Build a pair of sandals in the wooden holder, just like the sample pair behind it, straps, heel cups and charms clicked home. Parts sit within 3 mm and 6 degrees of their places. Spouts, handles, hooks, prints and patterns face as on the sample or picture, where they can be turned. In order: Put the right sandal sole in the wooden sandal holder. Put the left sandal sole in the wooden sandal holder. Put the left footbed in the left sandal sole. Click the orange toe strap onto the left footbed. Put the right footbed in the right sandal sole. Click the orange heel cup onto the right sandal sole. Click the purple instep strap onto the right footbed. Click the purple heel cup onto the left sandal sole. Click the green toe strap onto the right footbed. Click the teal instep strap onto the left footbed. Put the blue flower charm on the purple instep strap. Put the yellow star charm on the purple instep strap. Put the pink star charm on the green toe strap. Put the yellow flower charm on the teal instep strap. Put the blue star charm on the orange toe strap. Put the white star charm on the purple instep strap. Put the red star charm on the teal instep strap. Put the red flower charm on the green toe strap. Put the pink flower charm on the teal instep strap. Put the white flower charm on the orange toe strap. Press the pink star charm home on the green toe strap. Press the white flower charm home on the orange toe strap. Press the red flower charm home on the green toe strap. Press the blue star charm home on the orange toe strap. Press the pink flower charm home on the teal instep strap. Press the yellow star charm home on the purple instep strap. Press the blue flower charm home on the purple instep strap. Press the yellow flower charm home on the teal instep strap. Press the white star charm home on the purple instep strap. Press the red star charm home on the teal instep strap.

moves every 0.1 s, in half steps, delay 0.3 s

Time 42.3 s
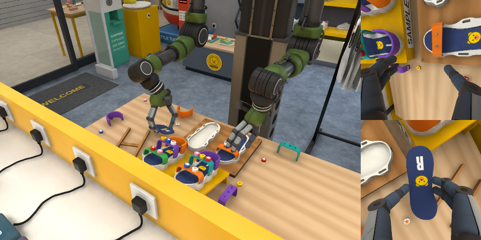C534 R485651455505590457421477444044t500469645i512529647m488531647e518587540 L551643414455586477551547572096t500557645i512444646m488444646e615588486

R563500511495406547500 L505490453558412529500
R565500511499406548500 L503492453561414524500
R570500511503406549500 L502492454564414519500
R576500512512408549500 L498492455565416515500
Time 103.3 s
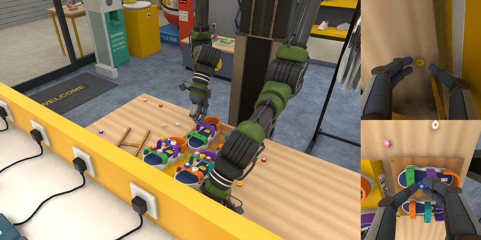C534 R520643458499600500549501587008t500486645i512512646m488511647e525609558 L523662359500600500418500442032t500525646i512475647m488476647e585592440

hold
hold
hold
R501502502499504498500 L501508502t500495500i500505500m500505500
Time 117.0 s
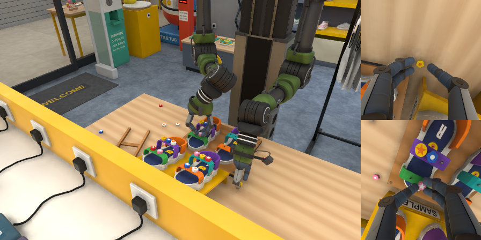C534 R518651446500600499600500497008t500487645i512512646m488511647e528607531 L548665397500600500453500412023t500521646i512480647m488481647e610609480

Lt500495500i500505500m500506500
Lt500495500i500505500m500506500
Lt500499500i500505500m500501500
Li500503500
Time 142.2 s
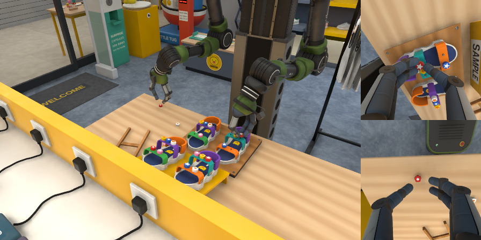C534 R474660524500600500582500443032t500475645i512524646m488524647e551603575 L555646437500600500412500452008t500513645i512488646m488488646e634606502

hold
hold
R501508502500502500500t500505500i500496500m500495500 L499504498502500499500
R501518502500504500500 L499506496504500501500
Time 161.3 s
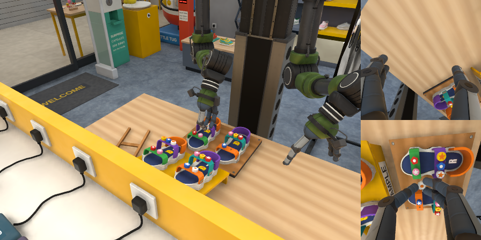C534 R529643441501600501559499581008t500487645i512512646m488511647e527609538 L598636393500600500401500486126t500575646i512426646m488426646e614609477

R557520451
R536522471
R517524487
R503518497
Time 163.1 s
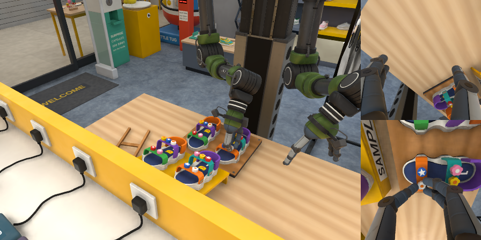C534 R545652426500600501554499584008t500487645i512512646m488511647e533605523 L598636393500600500401500486126t500575646i512426646m488426646e614609477

hold
R499498502t500503499i500497499m500496499
R499496502t500499500i500499500m500499500
Rt500498500i500502500m500502500
Rt500497500i500503500m500503500
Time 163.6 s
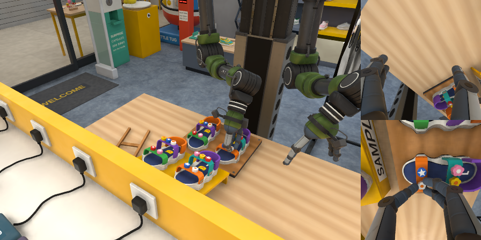C534 R545652426501600501554499584008t500487645i512513646m488511647e533605523 L598636393500600500401500486126t500575646i512426646m488426646e614609477

Rt500497500i500504500m500504500
R501496504t500495500i500506500m500508500
R501492504
R501486504i500503500m500504499
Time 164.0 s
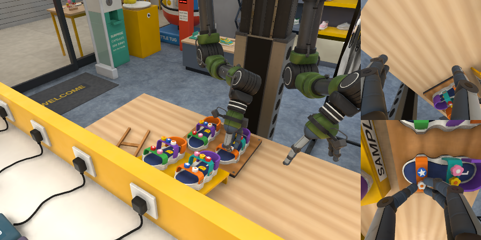C534 R545652426501600501554499584013t500484645i512515646m488513647e533605523 L598636393500600500401500486126t500575646i512426646m488426646e614609477

R499478502t500498500
R499470502
R499466502
R501468502
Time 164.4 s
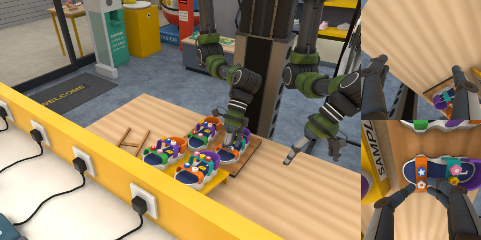C534 R545650426501600501554499584023t500480645i512520646m488520647e533605523 L598636393500600500401500486126t500575646i512426646m488426646e614609477

R501478502
hold
R499496504
hold
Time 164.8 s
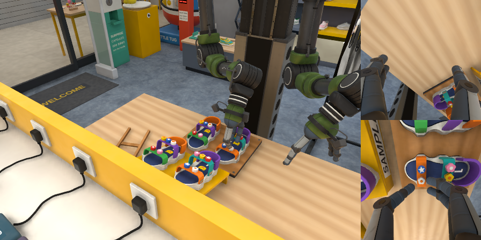C534 R545645426501600501554499584024t500479645i512520646m488520646e533605522 L598636393500600500401500486126t500575646i512426646m488426646e614609477

hold
R503492503492512500500t500495500i500505500m500505500
R505484505485526498500t500487500i500514500m500514500
R509478510477542494500t500479500i500522500m500521500
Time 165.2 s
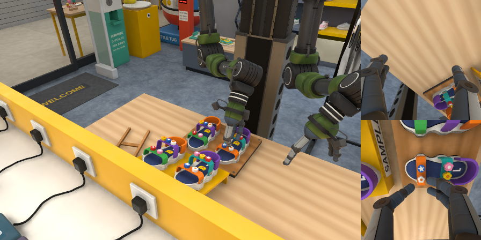C534 R545644426501600501554499584024t500479645i512520646m488520646e533605522 L598636393500600500401500486126t500575646i512426646m488426646e614609477

R512474511473554491500t500474500i500526500m500526500
R512472513467568485500t500472500i500528500m500528500
R511470516463580479500t500472500i500529500m500529500
R507474517461590472500t500474500i500527500m500527500
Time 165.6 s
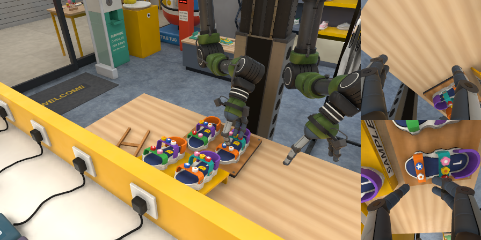C534 R546641426502599489572506569061t500460646i512538647m488538647e533606526 L598636393500600500401500486126t500575646i512426646m488426646e614609477

R502478516463594465500i500519499m500519499
R496486516465596456500t500490499
R490492517469594450500m500503500 L497498505
R485498521474592445500t500499500 L489496513500502500500
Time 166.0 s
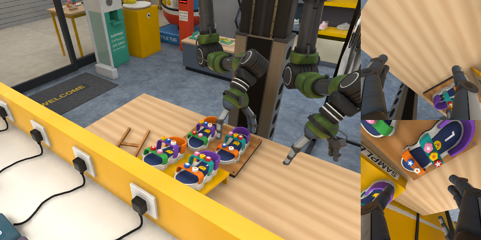C534 R548636428506593464598503522126t500428646i512571647m488571647e533607531 L598636393500600500401500486126t500575646i512426646m488426646e614609477

R481502520479590439500 L478492525499506498500
R477506521482590436500 L465490539499510498500
R475506522485588433500 L452492551499514498500
R469508523491586430500 L439496565499518496500
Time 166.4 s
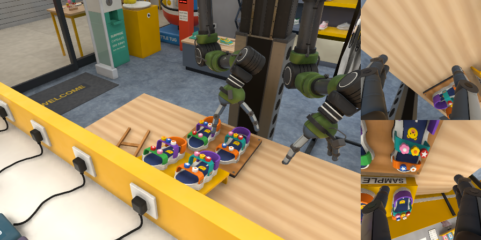C534 R546636431508582444589469467126t500425645i512574646m488574647e531608535 L596636394500600500401500487126t500575646i512426646m488426646e614609478

R465508522494584427500 L426502577499522496500
R461510524502582425500 L417510588499526496500
R460510526506582426500 L410518594501526496500
R458510527515582427500 L413524591501526496500
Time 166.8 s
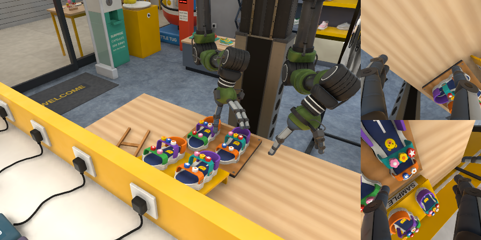C534 R541637434508574434540437434126t500425646i512574646m488574647e528609541 L586635405503600499400503498126t500575646i512426646m488426646e614610485

R456508527519582428500 L421528582501524498500
R454508528524584431500 L436530568501520498500
R454508530529584434500 L449530554499516498500
R452506530533586439500 L465530537500510500500
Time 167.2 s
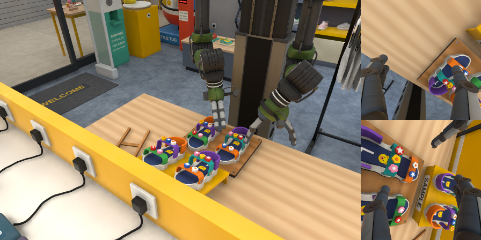C534 R533639438508575435472439426126t500425646i512574646m488574647e526609545 L570639420506600499401506514126t500575646i512426646m488426646e618609494

R453504532536588444500 L478526525500506500500
R453504532540590451500 L491516513
R453504534544592456500
R454506536547594466500 L501502502
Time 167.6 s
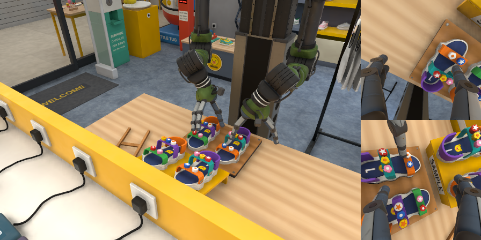C534 R524640444507584446418474448126t500425646i512574646m488574647e525609546 L563645428507600498403508522126t500575646i512426646m488426646e621609496

R455506538547596474500
R456508537548594484500
R460510536545588491500
R467510532541576499500
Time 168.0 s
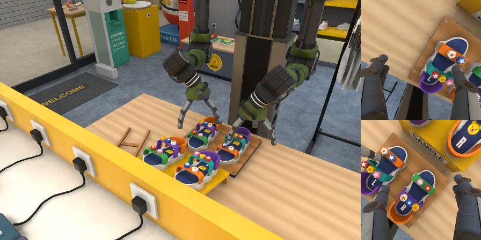C534 R515642450503595469400503501126t500425646i512574646m488574647e524609547 L562646429507600498403508522126t500575646i512426646m488426646e622609496

R475510528535562505500
R481512522524544506500
R488514516516530506500
R494512508509516504500
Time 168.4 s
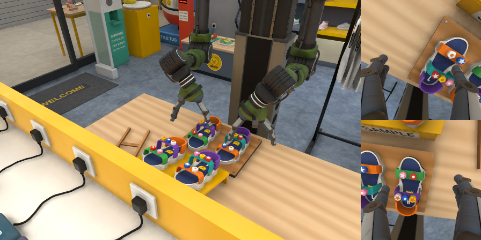C534 R509644457497600496413499549126t500425646i512574646m488574647e524609546 L562646428507600498403507522126t500575646i512426646m488426646e622609496

hold
R501500502
hold
hold
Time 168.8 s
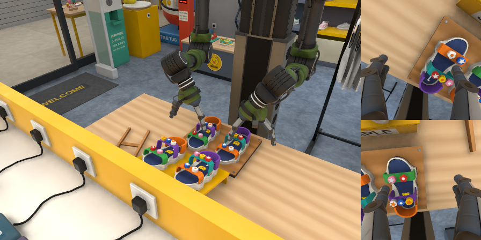C534 R507646459494600504420493560126t500425646i512574646m488574647e524609546 L562646428507600498403507522126t500575646i512426646m488426646e622609496

hold
R494498500500496500500 L503496489500504500500
R484498496500494500500 L506496476500508500500
R477504494500492500500 L506504463501510502500
R475514493500492500500 L505516459501510502500
R482520497 L504522470500508500500
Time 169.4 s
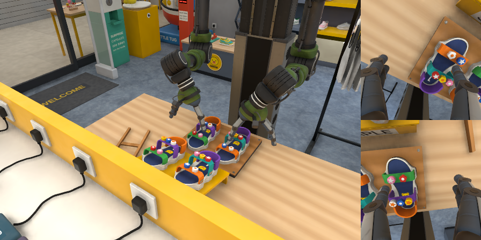C534 R506646458494600504419493558126t500425646i512574646m488574647e524609545 L563646427507600498403507524126t500575646i512426646m488426646e620609495

R492522500 L504522486
R499514502 L502514499
R503508503 L502508506500498500500
R507506509500512500500 L504504513500484500500
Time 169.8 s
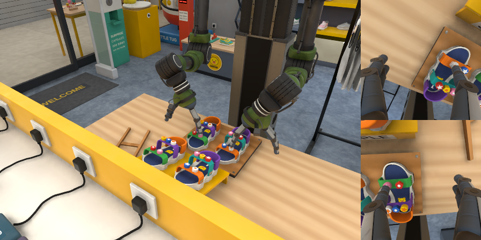C534 R502649457494600504417493556126t500425646i512574646m488574647e523609543 L563649421507600498405507529126t500575646i512426646m488426646e618609491

R510506514501522502500 L505504519499472498500
R510506514501520502500t500501500 L505506519499474498500
R507508509 L503508512
R503520503 L502520506t500499500
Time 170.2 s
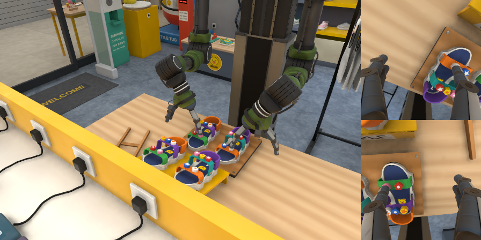C534 R503650458495600503421494560126t500424645i512574646m488574647e523609545 L564650422506600499402506521126t500576645i512426646m488426646e619609493

R501532504t500502501 L501530502
R501540504505500503500 L501540502
R501548504 L501546502
L501546502t500498501
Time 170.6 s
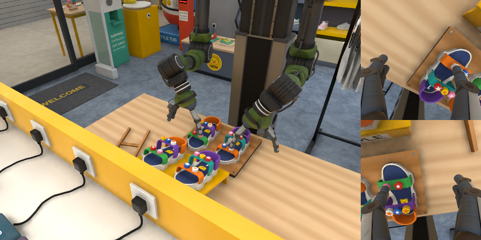C534 R504650458496600501423496564126t500424645i512574646m488574647e524609547 L564651423504600499401504515126t500576645i512426646m488426646e620609495

Rt500504502 L499540502
R502524501 L499522502t500497502
R502506501 L499504502
R502490501t500505503 L498488501t500497502
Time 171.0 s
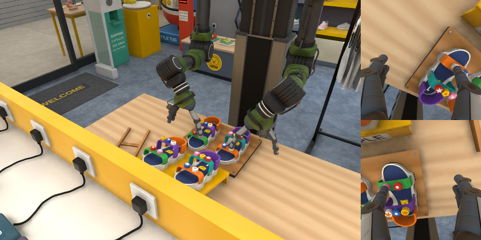C534 R504652459499600497424501565126t500423644i512574646m488574647e525609548 L564652423498600498401498515126t500577644i512426646m488426646e620608497

R501476502t500505503 L497476503t500497502
R490476503509490510500t500505503 L491474511t500497502
R477480507506482507500 L483478519499498490500
R465488510503474503500t500500499 L475488528498494494500t500501499
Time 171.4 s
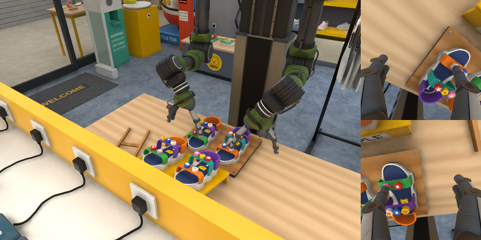C534 R504650459497600502424497564126t500424646i512574646m488574647e524610547 L564650423503600499401503515126t500575646i512426646m488426646e620609496

R460498511501472502500t500498498 L471498531499494498500
R471510508501478502500t500497498 L479510522500496500500
R484518502 L491518511
R496516501 L499516504
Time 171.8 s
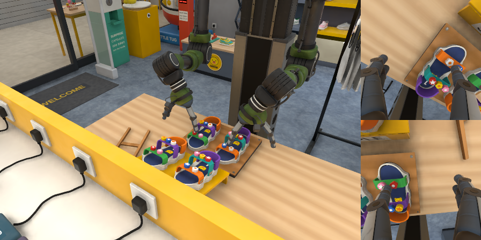C534 R498648460495600503416494553126t500427647i512574646m488574647e522609544 L560647427507600499401507513126t500574646i512426646m488426646e621609495

R501508502500502500500 L500508500
R507506510500514500500 L500504494500512500500
R511504518502528501500 L498504486499524498500
R517504522502538501500 L496504480499532498500
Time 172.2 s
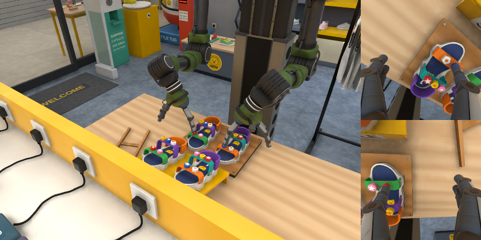C534 R496649460494600503413494549126t500425645i512574646m488574647e522609543 L558649428506600499401506512126t500575645i512426646m488426646e622609496

R519504522502540501500 L496504480499532498500
R515506517501528502500 L498506486499522498500
R507510510 L498508494
R504520505 L502520499
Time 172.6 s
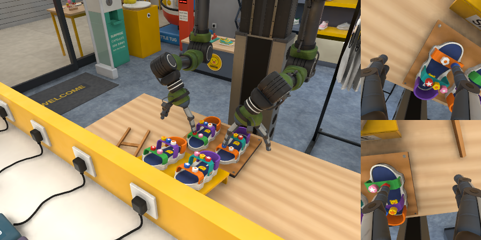C534 R498649463496600504424494565126t500425645i512574646m488574647e524609548 L558650425506600498404506528126t500575645i512426646m488426646e619609492

R501532504502502501500 L502532499
R501542504t500501501 L502542501
R501548502 L501548502500500494500
R502546501 L500546500
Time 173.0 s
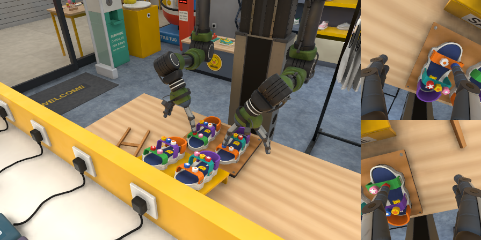C534 R499650464496600502428496569126t500424645i512574646m488574647e526609551 L558650424504600497406504532126t500575645i512426646m488426646e618609491

R502542499 L500540500t500499501
R504524499t500503502 L500524500
R504506499 L498506501t500498502
R504490499t500504502 L498490501
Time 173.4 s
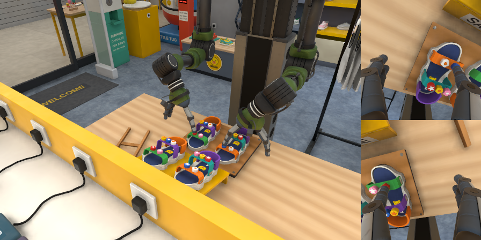C534 R499652464500600497428502570126t500423645i512574646m488574647e526609552 L558652424498600498405499532126t500576644i512426646m488426646e618609492

R504478501 L501476504
R510470514511496509500t500503501 L510468520496496487500
R516466529506490507500 L522464540497492490500
R522474542503486503500t500499499 L530474554499490496500
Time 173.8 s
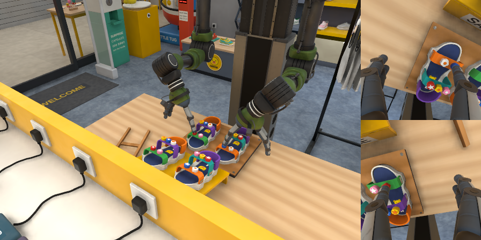C534 R499650464498600502428497570126t500425646i512574646m488574647e526610551 L558650424503600499405503532126t500575646i512426646m488426646e618610491

R523484545501486502500 L533486559499488498500t500501499
R523490543501486502500t500498499 L532490555499488498500
R520492536501488502500 L529492550499490498500
R513506525502492499500 L520504534500494500500
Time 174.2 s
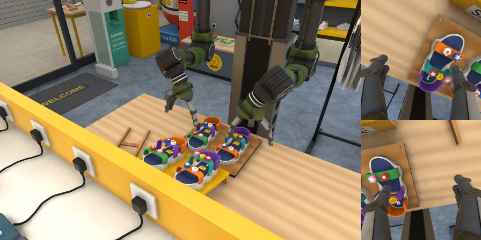C534 R502645470495600504424494564126t500426646i512574646m488574647e528610555 L562645432506600498404507527126t500574646i512426646m488426646e623608497

R507522510 L509522518
R503536503 L504536505
R501540502 L500540500
R501546504 L502544499t500499500
